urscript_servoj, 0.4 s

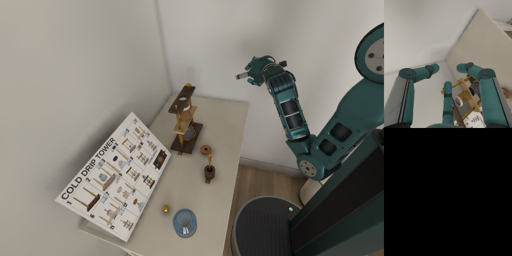R joints 47 -5 141 -34 -50 -133, 322 -358 1075, 48 -67 -57, 11 69 -72, 42, tips 0 -29 153, 25 15 152, -25 15 152. Torso joints 698. Base. Camera 339 395 1474, 23 -68 -70, -96 -26 -7
servoj([0.8211, -0.0875, 2.4687, -0.5995, -0.8804, -2.3298])
rq_move(183)
set_thumb([0.000, -0.029, 0.153])
set_index([0.025, 0.015, 0.152])
set_middle([-0.025, 0.015, 0.152])
set_torso([0.698])
set_base([0.000, 0.000, 0.0000])

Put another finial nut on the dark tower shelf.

servoj([0.8092, -0.0899, 2.4734, -0.6142, -0.8865, -2.3215])
set_index([0.026, 0.015, 0.153])
set_base([0.001, 0.000, 0.0855])
